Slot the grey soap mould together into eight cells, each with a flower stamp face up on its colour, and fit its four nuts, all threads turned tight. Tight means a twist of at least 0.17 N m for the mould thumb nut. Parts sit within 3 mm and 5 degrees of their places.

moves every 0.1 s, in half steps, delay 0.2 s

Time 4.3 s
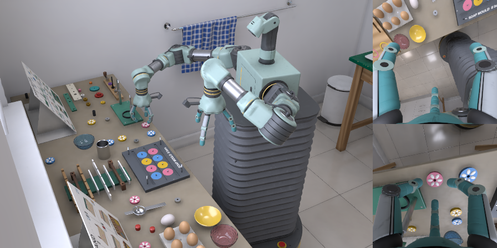C535 R443790684500600500479500402057t500463647i532518647m468518647e486725739 L522712550500600500442500581142t500582647i571459647m429459647e571678506

hold
hold
hold
hold
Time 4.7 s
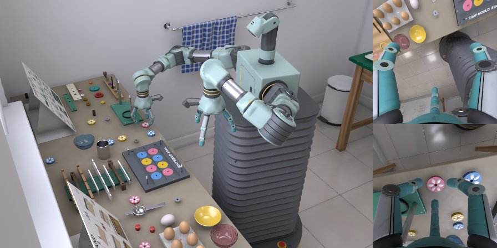C535 R443793685500600500479500402057t500463647i532518647m468518647e487727740 L522713550500600500442500581142t500582647i571459647m429459647e571678506

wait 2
R501500501
R500506500
R500510500
R500512500
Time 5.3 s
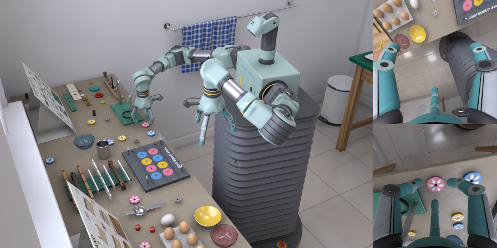C535 R443793685500600500479500402057t500463647i532518647m468518647e487727740 L522712550500600500442500581142t500582647i571459647m429459647e571678506

R501510501
R503512500
R503510500
hold
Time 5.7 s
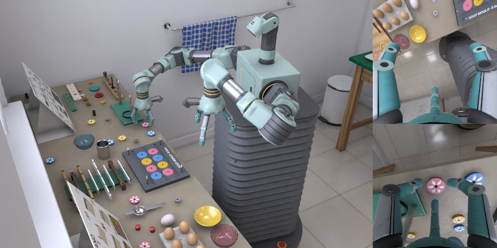C535 R443795685500600500479500402057t500463647i532518647m468518647e487728739 L522712550500600500442500581142t500582647i571459647m429459647e571678506

R501502501
R501502501
R501504501
hold
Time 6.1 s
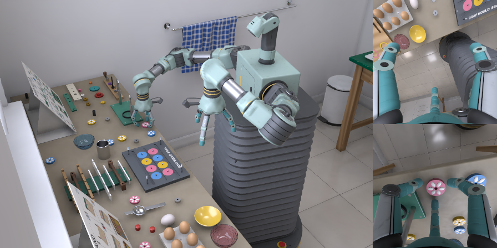C535 R443797685500600500479500402057t500463647i532518647m468518647e487729739 L522712550500600500442500581142t500582647i571459647m429459647e571678506

R503502500
R503502500
R503504500
R501498501
